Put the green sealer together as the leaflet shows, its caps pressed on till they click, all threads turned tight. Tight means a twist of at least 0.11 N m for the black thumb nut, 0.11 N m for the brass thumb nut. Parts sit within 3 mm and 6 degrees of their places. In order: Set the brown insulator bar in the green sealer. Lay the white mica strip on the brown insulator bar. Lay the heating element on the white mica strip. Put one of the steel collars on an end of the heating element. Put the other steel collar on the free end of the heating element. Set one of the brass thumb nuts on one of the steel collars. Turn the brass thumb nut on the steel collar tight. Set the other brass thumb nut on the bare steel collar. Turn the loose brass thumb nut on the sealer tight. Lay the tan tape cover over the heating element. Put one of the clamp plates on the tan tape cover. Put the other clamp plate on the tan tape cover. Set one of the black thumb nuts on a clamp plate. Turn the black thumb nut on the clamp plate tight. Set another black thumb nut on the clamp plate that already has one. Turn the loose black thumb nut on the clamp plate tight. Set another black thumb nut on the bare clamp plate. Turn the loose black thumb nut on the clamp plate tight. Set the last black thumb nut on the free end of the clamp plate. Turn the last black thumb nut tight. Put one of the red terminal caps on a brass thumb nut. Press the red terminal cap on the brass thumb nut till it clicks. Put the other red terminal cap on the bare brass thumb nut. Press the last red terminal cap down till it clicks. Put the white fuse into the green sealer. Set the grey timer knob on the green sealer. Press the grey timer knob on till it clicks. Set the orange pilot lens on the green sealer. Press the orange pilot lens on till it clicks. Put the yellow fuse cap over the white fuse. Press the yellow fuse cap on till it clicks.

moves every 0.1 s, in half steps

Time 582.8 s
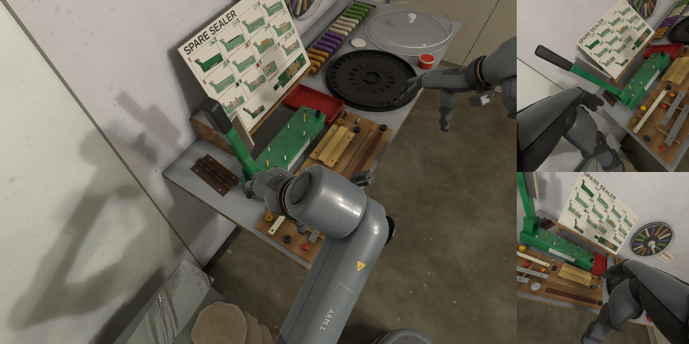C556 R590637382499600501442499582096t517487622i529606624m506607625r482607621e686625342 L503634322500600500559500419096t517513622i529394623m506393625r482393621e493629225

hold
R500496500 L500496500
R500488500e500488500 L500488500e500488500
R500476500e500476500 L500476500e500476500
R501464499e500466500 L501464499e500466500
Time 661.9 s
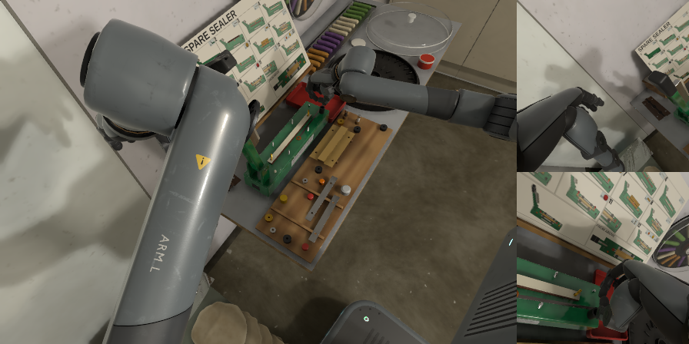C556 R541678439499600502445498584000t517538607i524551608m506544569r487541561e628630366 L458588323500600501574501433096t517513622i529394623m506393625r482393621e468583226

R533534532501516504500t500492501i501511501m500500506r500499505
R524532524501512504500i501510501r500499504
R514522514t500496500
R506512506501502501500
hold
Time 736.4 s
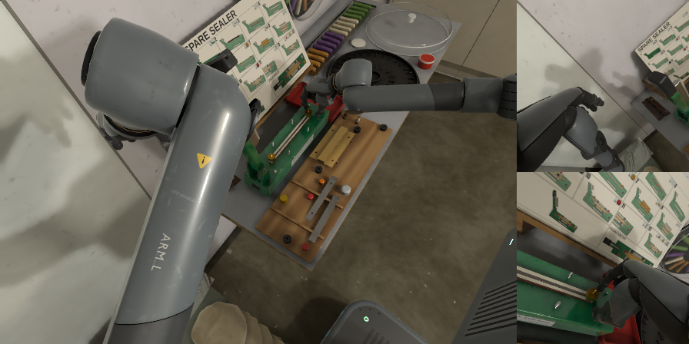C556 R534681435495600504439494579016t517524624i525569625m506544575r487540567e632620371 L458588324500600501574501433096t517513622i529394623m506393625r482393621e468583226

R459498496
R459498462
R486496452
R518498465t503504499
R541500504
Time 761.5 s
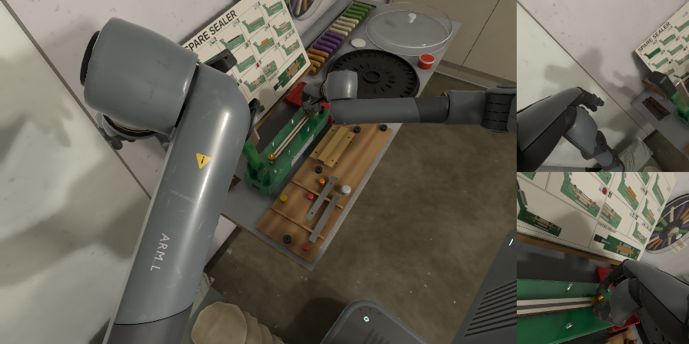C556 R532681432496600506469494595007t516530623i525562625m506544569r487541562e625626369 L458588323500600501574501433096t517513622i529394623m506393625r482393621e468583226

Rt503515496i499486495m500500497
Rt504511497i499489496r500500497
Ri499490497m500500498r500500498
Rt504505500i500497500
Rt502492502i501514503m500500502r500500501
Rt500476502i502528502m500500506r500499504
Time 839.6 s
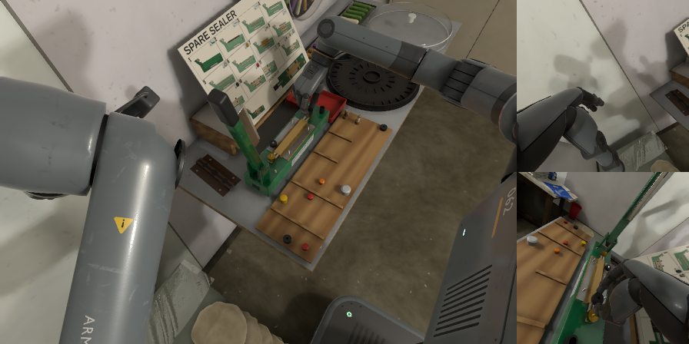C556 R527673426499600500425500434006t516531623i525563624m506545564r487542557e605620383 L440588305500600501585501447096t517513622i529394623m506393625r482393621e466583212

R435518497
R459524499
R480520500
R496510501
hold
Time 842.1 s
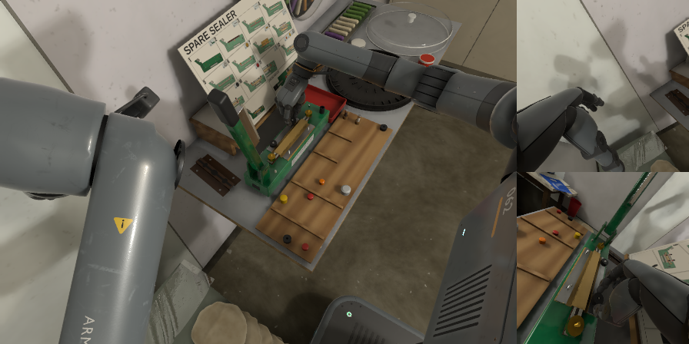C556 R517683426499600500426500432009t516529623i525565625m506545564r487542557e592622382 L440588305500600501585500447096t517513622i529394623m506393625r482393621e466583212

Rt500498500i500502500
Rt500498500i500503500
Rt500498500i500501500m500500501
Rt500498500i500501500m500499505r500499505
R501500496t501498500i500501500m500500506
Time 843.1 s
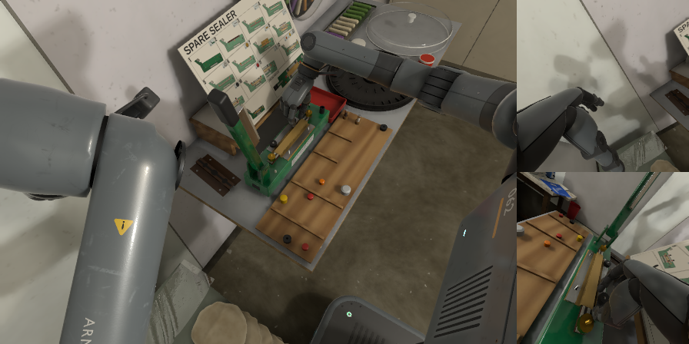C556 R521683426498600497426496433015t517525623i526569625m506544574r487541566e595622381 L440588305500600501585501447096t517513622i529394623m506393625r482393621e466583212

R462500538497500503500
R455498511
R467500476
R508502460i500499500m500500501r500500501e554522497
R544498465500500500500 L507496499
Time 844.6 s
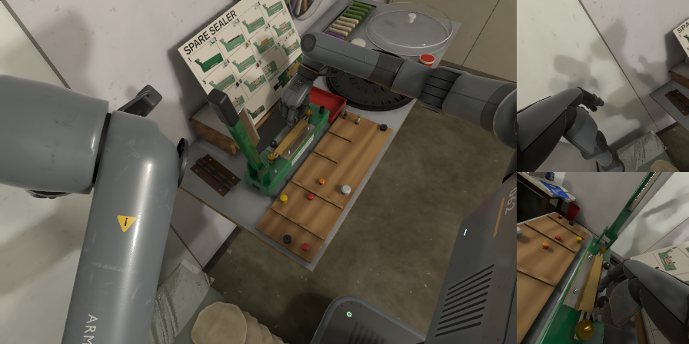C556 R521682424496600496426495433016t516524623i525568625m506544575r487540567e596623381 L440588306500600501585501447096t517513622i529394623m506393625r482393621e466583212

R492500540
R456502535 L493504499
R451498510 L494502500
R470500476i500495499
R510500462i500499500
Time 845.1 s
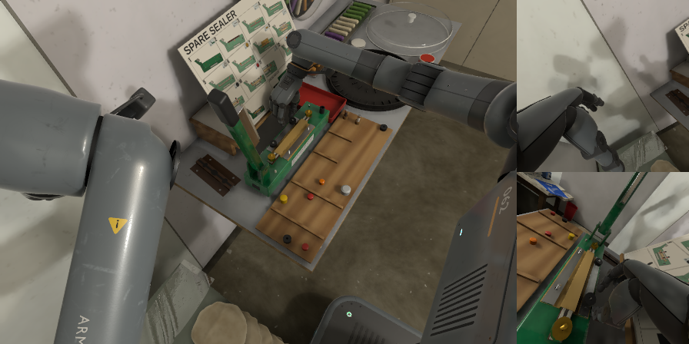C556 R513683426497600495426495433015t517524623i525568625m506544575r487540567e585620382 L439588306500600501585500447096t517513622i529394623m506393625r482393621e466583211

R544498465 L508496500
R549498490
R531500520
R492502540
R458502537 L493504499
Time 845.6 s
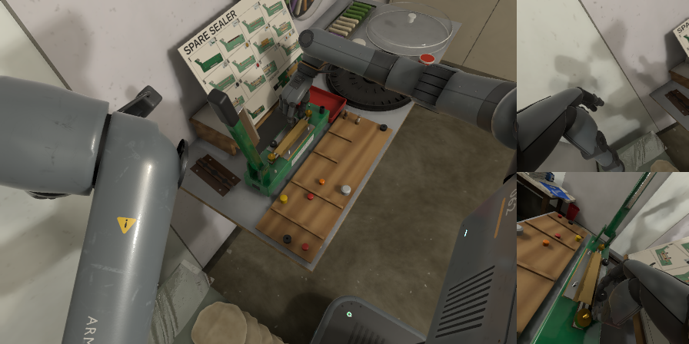C556 R519683428496600495426494433017t517525623i526573626m506544575r487540567e591621382 L440588305500600501585501447096t517513622i529394623m506393625r482393621e466583212

R452498511 L494502500
R470500476
R508500460e558524496
R544498465 L508496500
R551498491
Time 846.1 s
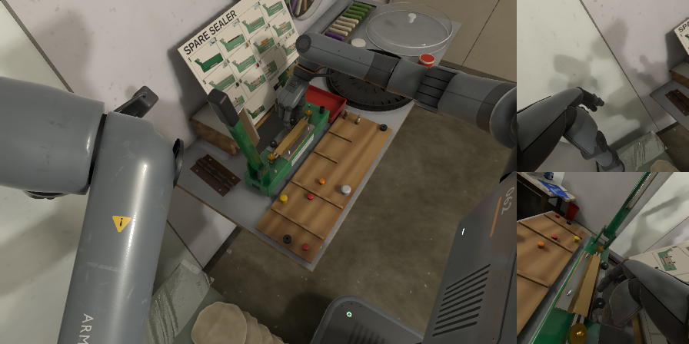C556 R519683423497600496426495433017t515523624i525568625m506544575r487540567e594622381 L440588306500600501585500447096t517513622i529394623m506393625r482393621e466583212

R533500521
R492500540t502501500
R456502535 L493504499
R451498510 L494502500
R469500477t499500500
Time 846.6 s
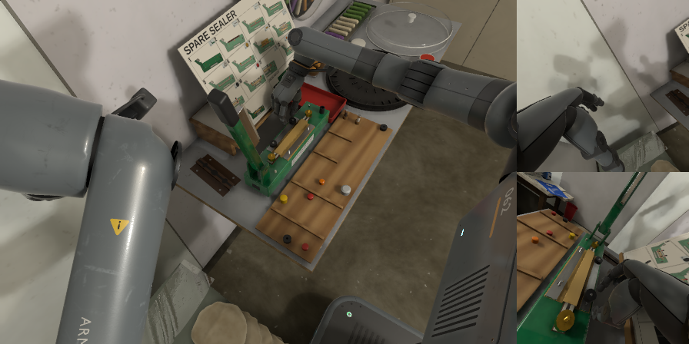C556 R513683428497600495426495433015t517525623i525569625m506544575r487540567e584618382 L439588305500600501585500447096t517513622i529394623m506393625r482393621e466584212

R510500462
R544498465 L508496500
R551498491t502500500
R533500521t504503500
R492500540
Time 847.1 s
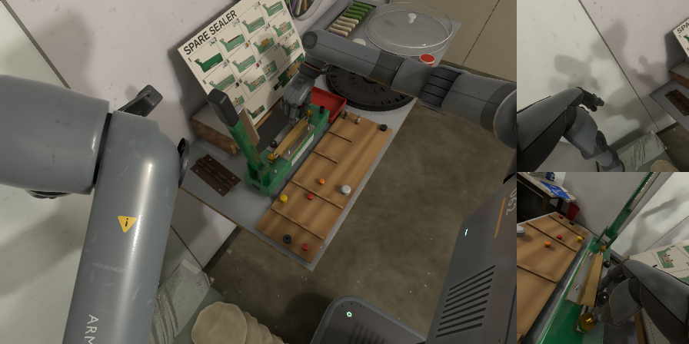C556 R521683426497600496426495433015t516525623i526569625m506544575r487540567e595622382 L440588306500600501585501447096t517513622i529394623m506393625r482393621e466583212

R456502535 L493504499
R451498510 L494502500
R470500476i500495499
R508500460i500499500
R544498465 L510496499
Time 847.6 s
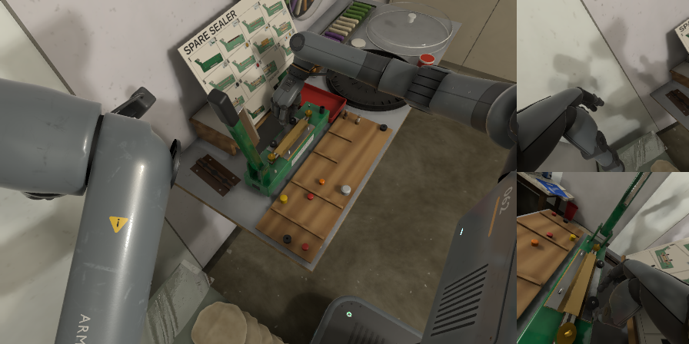C556 R515683424497600496426495433017t513522624i525568625m506544575r487540567e589621381 L439588306500600501585500447096t517513622i529394623m506393625r482393621e466584212

R551498491t502500500i500501500
R533500521t504503500
R492500540
R456502535t501500500
R451500510 L494502500
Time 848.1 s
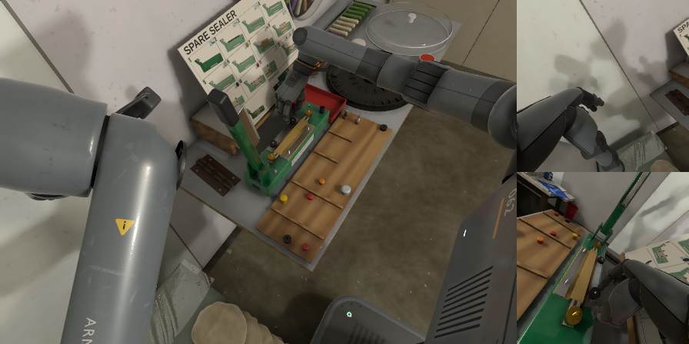C556 R515683429497600495426494433016t517525624i526570625m506544575r487540567e586619382 L440588305500600501585501447096t517513622i529394623m506393625r482393621e466584212

R470500476t499500500i499495500
R510500459i500499500e557522497
R544498465 L508496500
R551498491
R533500521t504503500
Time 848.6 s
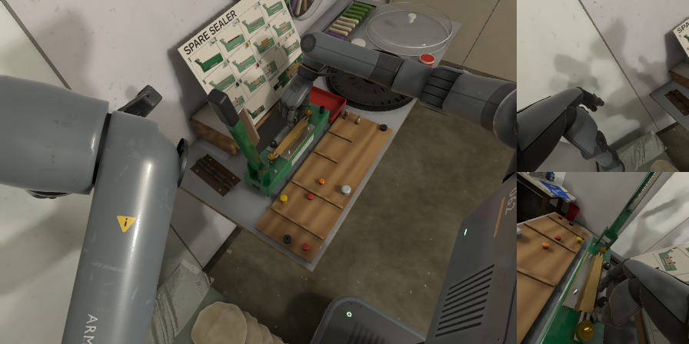C556 R521682424496600496426495433016t516524624i526569625m506544575r487540567e596622381 L440588306500600501585501447096t517513622i529394623m506393625r482393621e466583212

R492500540
R459502538 L493502499
R460498517
R482500490i500495499
R507500479
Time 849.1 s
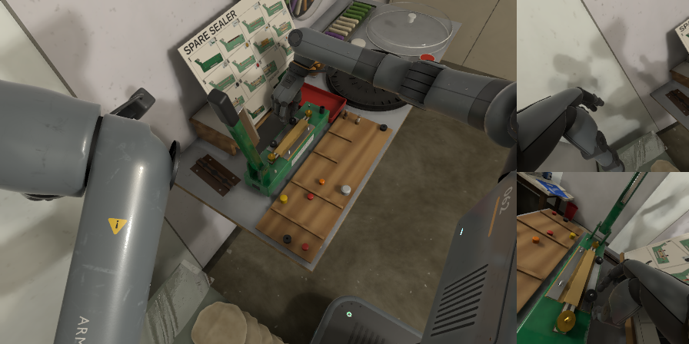C556 R514683428497600495426495433015t517525624i525568625m506544575r487540567e585619382 L439588305500600501585500447096t517513622i529394623m506393625r482393621e466583211

R524496482i500499500 L508496500
R518498490t501499500
Ri500501500
hold
R496502499 L496502499
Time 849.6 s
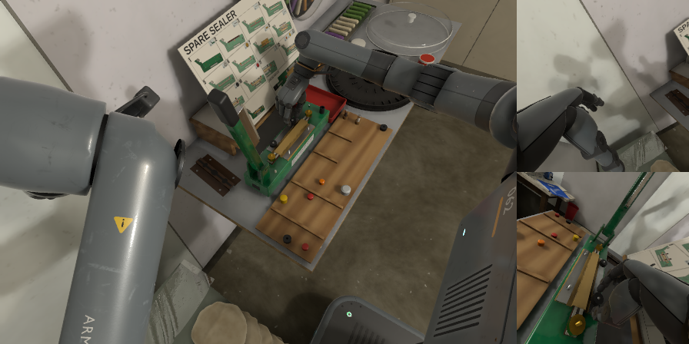C556 R517683426497600496426495433016t517524624i525569625m506544575r487540567e591621382 L439588306500600501585500447096t517513622i529394623m506393625r482393621e466583212

hold
hold
hold
L500500500
R500500497
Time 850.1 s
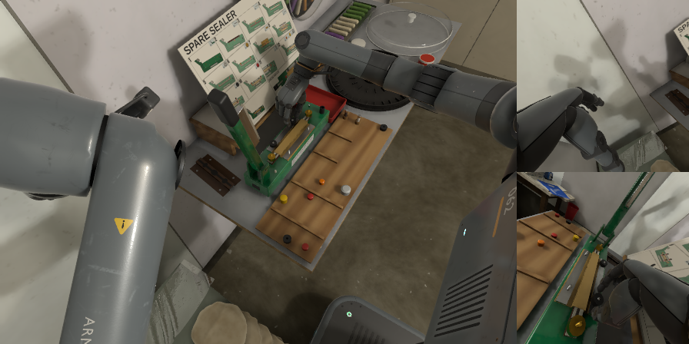C556 R517683426497600496426495433016t517524624i525569625m506544575r487540567e591621382 L440588305500600501585501447096t517513622i529394623m506393625r482393621e466583212

R506500483
R514498472t500501500
R524498493499498501500
R521500524
R496502541i500499500 L500500503
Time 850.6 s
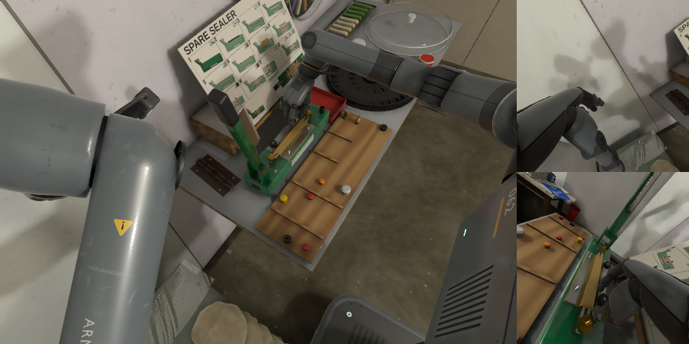C556 R521683426496600495427494432015t517525624i526569625m506544575r487540567e595622381 L440588305500600501585501447096t517513622i529394623m506393625r482393621e466583212

R465502538
R455498511
R469500477i499494499
R507500462i500498500
R542498463
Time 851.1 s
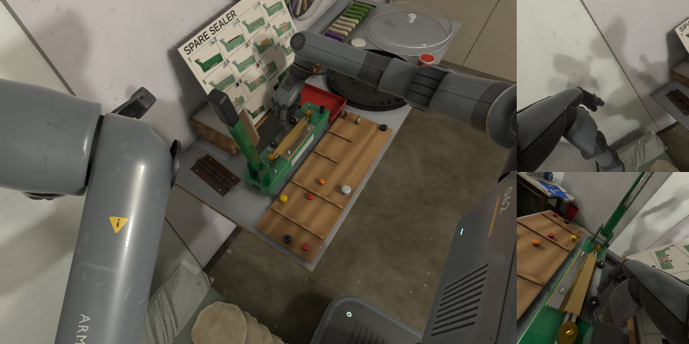C556 R516683424497600496427495432017t513522624i525568625m506544575r487540567e589621381 L439588306500600501585500447096t517513622i529394623m506393625r482393621e466583212

R549498490i500501500
R533500521t504503500
R494502540
R459502535t501500500i500498500 L496502499
R452498509
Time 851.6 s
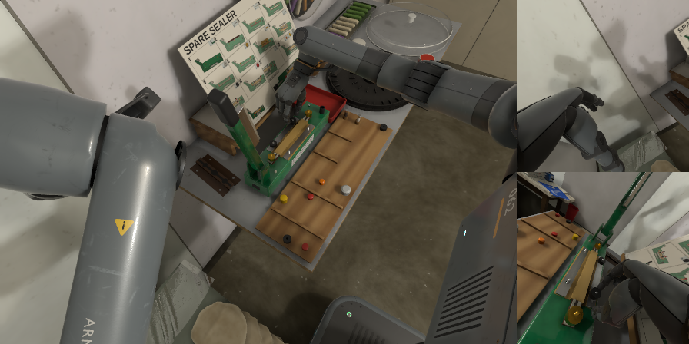C556 R516683429496600495427494432016t517525624i526571625m506544575r487540567e586619382 L440588305500600501585501447096t517513622i529394623m506393625r482393621e466583212

R470500476i499494500
R508500460i500498500 L503498500
R542498466t499500500i500500499e581522498 L506496500
R551498491i500501500
R534500520t504503500
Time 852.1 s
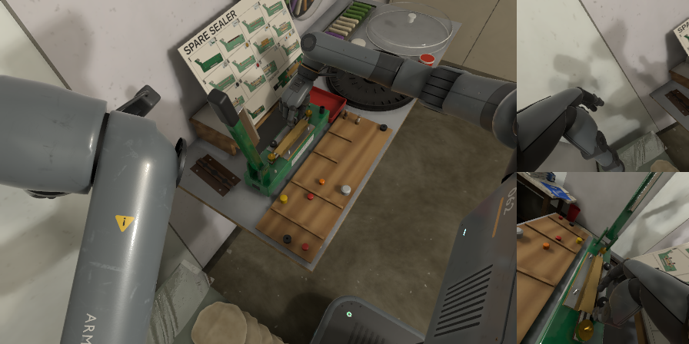C556 R521682424496600496427494432016t516524624i526570625m506544575r487540567e596622381 L440588306500600501585501447096t517513622i529394623m506393625r482393621e466584212

R493500538 L497502497
R459502535
R452498509i500496499
R470500476i500495499
R510500462t499500500i500499500
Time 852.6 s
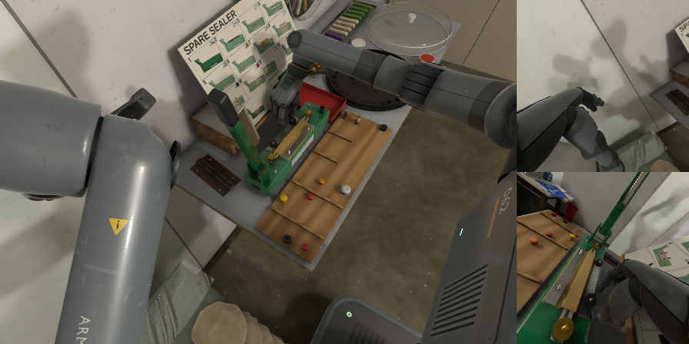C556 R513683425497600495427494432015t517524624i525568625m506544575r487540567e586620382 L439588305500600501585500447096t517513622i529394623m506393625r482393621e466584212

R544498467 L508496500
R551498491t503500500
R534500520t505502500
R493502538
R459502535t501500500i500498499 L494502500
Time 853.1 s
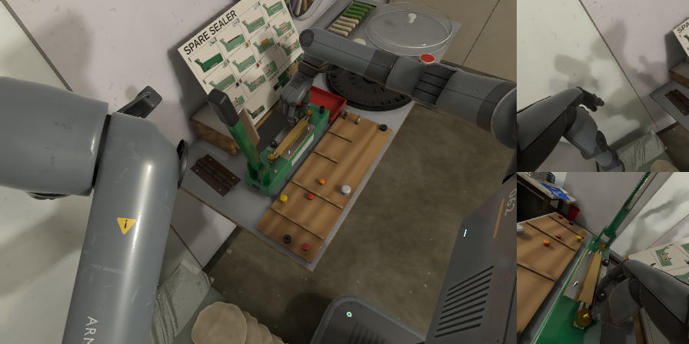C556 R519683428496600495427493432018t518524624i526573626m506544575r487540567e592621382 L440588305500600501585501447096t517513622i529394623m506393625r482393621e466584212

R452498509
R470500476t499500500i499495499
R510500462i500499500
R544498467 L507496499
R551498491
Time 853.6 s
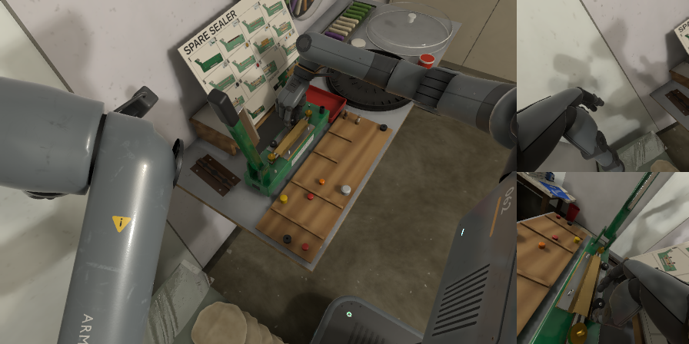C556 R519683423497600496427495432017t515523624i525568625m506544575r487540567e593623381 L440588306500600501585500447096t517513622i529394623m506393625r482393621e466584212

R533500521t504503500
R493502538
R459502535t501500500
R452498509
R470500476i500495499
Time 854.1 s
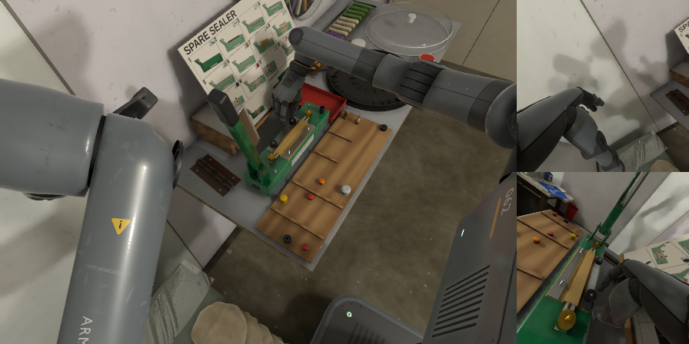C556 R514683428497600495427494432015t517524624i525569625m506544575r487540567e584619382 L439588306500600501585500447096t517513622i529394623m506393625r482393621e466584212

R510500462i500499500
R544498465e579520497 L507496499
R551498491
R534500520
R494502540t502501500
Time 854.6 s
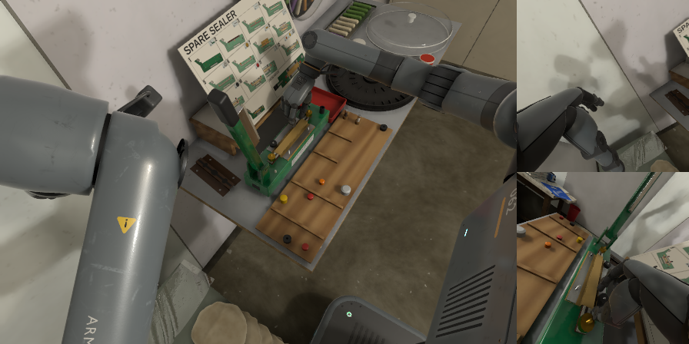C556 R521683426496600495427494432015t517525624i526570625m506544575r487540567e595622382 L440588305500600501585501447096t517513622i529394623m506393625r482393621e466583212

R459502535 L494502500
R451498510
R470500479t499500500i500495499
R510500462i500499500
R544498465 L507496499
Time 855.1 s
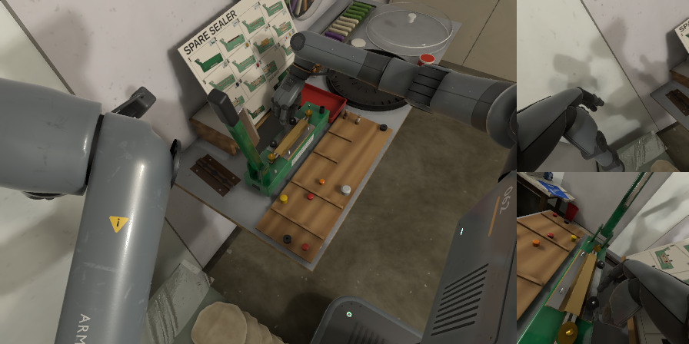C556 R515683424497600496427495432017t512523624i525568625m506544575r487540567e589621381 L439588306500600501585500447096t517513622i529394623m506393625r482393621e466583212

R551498491
R534500520t505502500
R493502538 L497502500
R459502535t501500500 L494504500
R451498510
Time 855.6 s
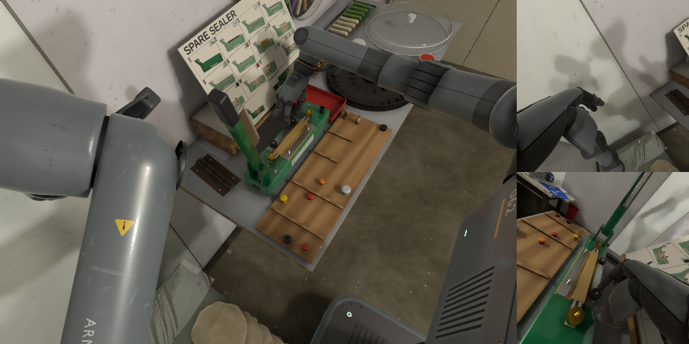C556 R516682429496600495427494432016t517524624i526570626m506544575r487540567e586619382 L440588305500600501585501447096t517513622i529394623m506393625r482393621e466583212

R467500479i500495499
R507502462i500499499
R542498463
R552498490i500501500 L507496499
R537500520t506503500
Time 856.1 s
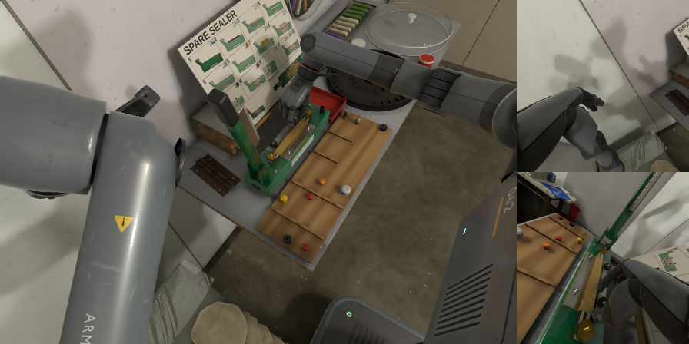C556 R521682424496600496427494432016t516524624i526570625m506544575r487540567e595623381 L440588306500600501585501447096t517513622i529394623m506393625r482393621e466583212

R494500540
R462502538i500498500 L496502501
R459498518t500499500 L494502500
R479500493501498499500t499500500i499494499
R500500483500488500500i500498500
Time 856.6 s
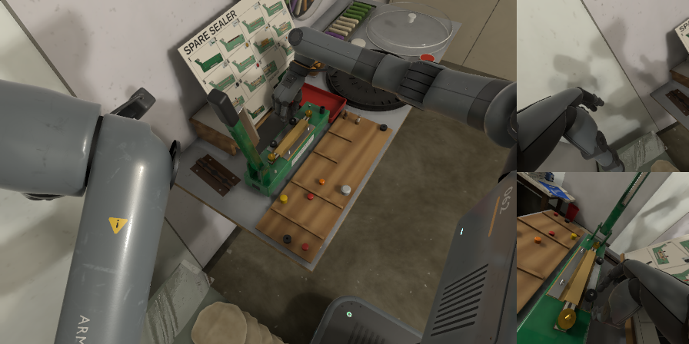C556 R515683428497600495428494431015t517524624i525568625m506544575r487540567e584619382 L439588306500600501585500447096t517513622i529394623m506393625r482393621e466584212

R513498487501476501500 L508496500
R513498490501472501500i500501500
R507502490500472500500 L499502499
R503502494499482499500 L496502499
hold
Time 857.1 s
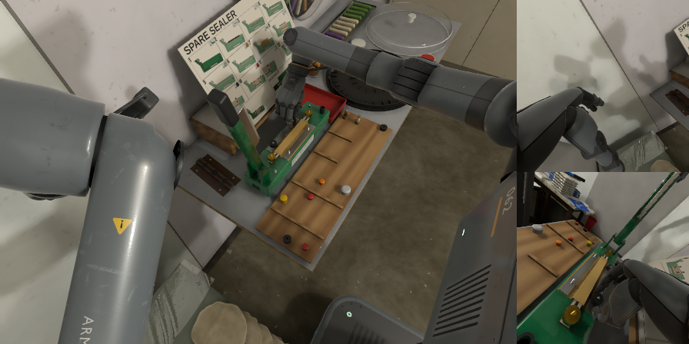C556 R517683425498600494444494417015t517524624i525569625m506544575r487540567e579616382 L439588305500600501585500447096t517513622i529394623m506393625r482393621e466584212

hold
hold
hold
hold
hold
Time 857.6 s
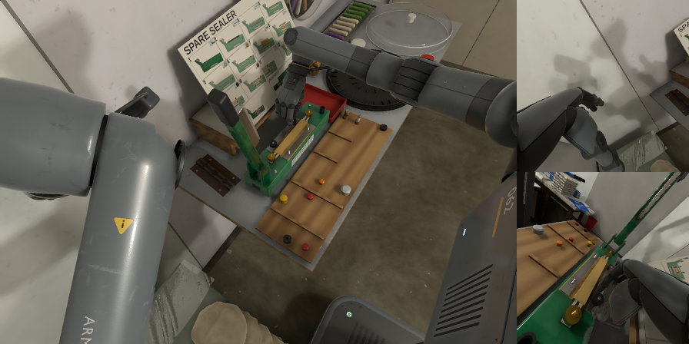C556 R517683425498600494444494418015t517524624i525569625m506544575r487540567e579616382 L440588305500600501585501447096t517513622i529394623m506393625r482393621e466583212

R499500499t500505500i500496500
R500500497
R500502497t500505500i500496500
Rt501504499i500496499
Rt502515495i499485495m500500498r500500498
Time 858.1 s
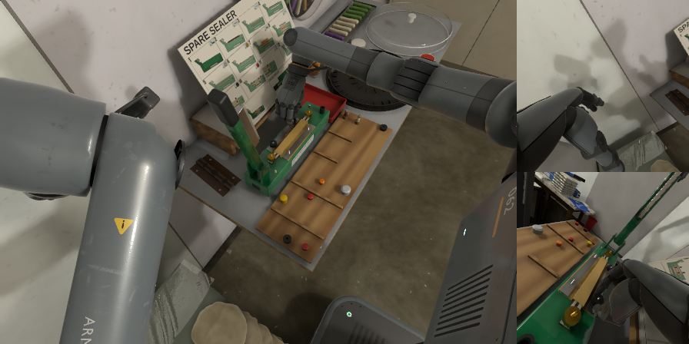C556 R517683425498600494444494418009t517529623i525564625m506544575r487540567e579616382 L440588305500600501585501447096t517513622i529394623m506393625r482393621e466583212

Rt503526491i498476490m500500497r500500497
Rt503528489i498474488
Ri498474488m500500497r500500497
R499500501501502501500t505526490i498476489m500500497r500500497
Rt506523491i498477490m500500497
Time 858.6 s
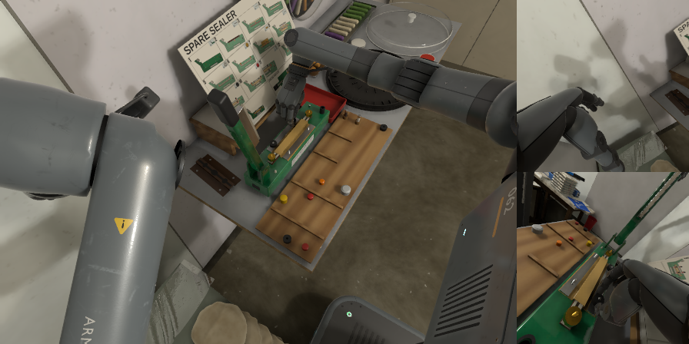C556 R517683425498600495443494418005t514532622i525562624m506544570r487541562e580617382 L440588305500600501585501447096t517513622i529394623m506393625r482393621e466584212

R497498500500500500500t505521493i498479492m500500497r500500497
Rt505518494i498482493m500500497
R499500501500502500500t505514496i499485495m500500497r500500497
R500500500500514500500t504512497i499488496m500500497r500501497
R500500500500528500500t504509498i499490497m500500497
